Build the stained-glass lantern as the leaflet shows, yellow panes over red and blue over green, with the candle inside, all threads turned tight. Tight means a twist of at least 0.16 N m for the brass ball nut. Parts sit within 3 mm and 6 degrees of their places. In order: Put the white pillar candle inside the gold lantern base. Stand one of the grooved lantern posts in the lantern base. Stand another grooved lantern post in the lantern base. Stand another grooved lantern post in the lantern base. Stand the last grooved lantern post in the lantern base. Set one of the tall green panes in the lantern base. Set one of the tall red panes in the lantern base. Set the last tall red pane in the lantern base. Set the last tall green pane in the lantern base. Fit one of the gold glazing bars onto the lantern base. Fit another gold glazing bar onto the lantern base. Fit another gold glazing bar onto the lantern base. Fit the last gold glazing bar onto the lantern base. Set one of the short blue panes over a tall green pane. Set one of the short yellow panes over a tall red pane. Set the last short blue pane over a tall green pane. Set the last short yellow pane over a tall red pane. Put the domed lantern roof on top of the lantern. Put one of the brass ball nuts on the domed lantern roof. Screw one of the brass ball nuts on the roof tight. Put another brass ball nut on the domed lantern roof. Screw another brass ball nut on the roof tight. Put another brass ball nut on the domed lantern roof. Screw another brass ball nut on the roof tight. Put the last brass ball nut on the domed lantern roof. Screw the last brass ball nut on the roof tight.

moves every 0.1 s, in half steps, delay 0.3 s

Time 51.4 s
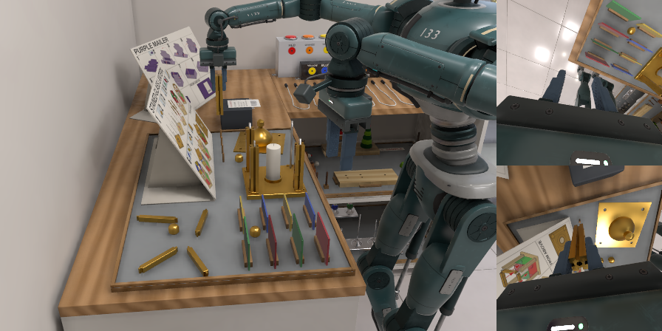C528 R475620618500600500600500510022e547558636 L541597444501600500471500596047e601556401

hold
R500502500
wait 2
R500498500
hold
R504496495
R514492485
R529482467
R550470443
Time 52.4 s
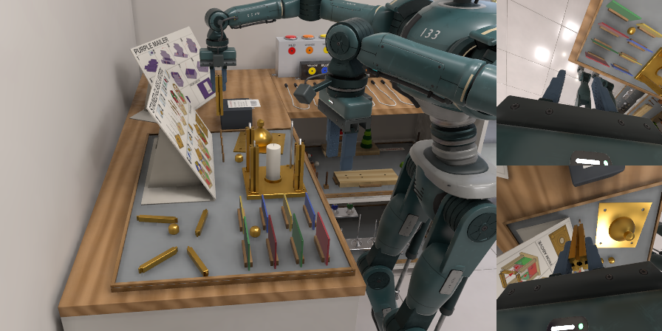C528 R475620618500600500600500510022e547558636 L541597444501600500471500596047e601556401

R566462422
R576458412
R579456409e514472508
R578454406e507466498
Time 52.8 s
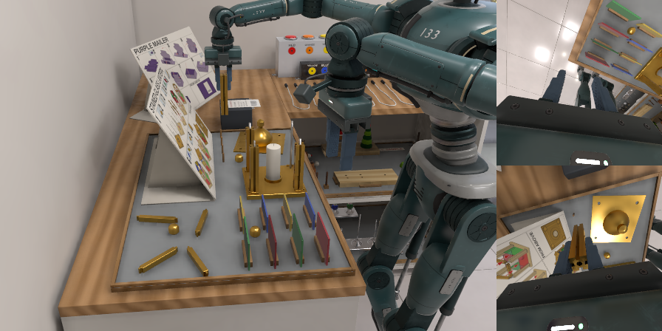C528 R483616609499600500600501510022e551555640 L541597444501600500471500596047e601556401

R578454406
R581456406
R580456408
R578454406
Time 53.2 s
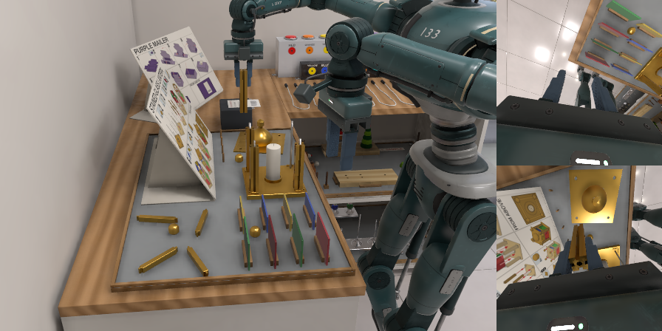C528 R499607589499600500600501510022e553548640 L541597444501600500471500596047e601556401

R577456408
R573460413e485460455
R562472427e486464456
R545496446
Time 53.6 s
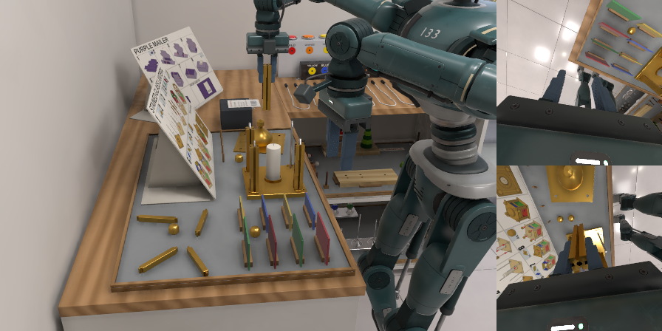C528 R513598572499600500600501510022e551544636 L541597444501600500471500596047e601556401

R526520467
R511536486
R504534495
hold
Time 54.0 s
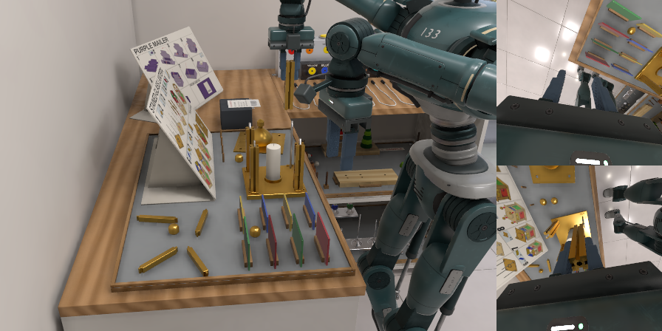C528 R526593557499600500599501510022e548537628 L541597444501600500471500596047e601556401

R500504500
hold
hold
R499500502
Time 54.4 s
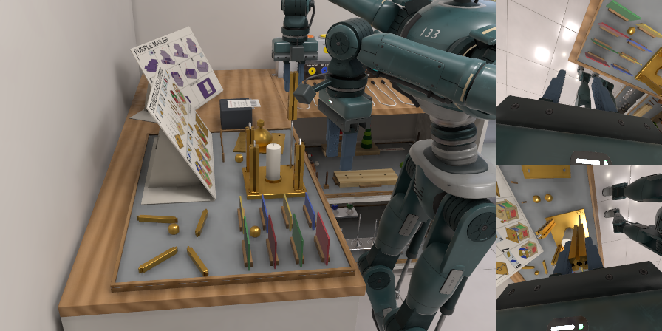C528 R528599555499600500599501510022e546540626 L541597444501600500471500596047e601556401

R500502500
R500504500500502500500
R500506500
R500508500
R500510500
R500508500
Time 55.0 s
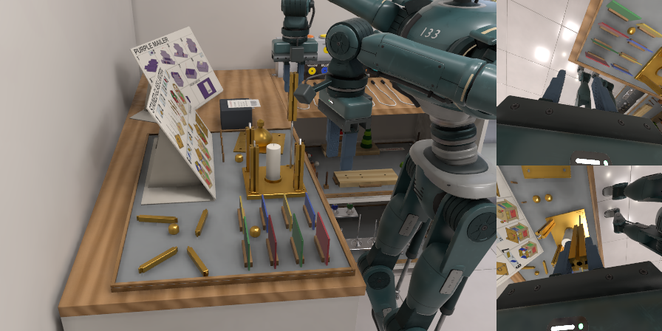C528 R528600555499600500600501509022e546540626 L541597444501600500471500596047e601556401

R500504500
hold
hold
R500518500
